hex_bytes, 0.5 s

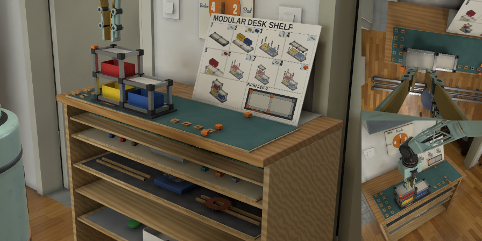R -222 310 1798, -1 100 1, 73 1 -69, 28. Camera 558, 0 32 95, 100 1 0

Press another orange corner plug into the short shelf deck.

8ACD6C95B808812852D76
